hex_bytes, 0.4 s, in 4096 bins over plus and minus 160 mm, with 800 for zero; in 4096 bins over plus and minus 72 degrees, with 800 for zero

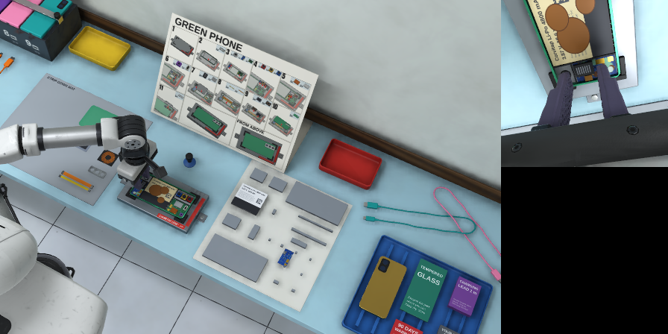R -223 1581 879, 0 100 -1, -47 0 -89, 28. Base. Camera 1627, 3 86 50, 100 -4 0

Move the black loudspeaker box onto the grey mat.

7FD7FE89880880C7FDBFC800800800
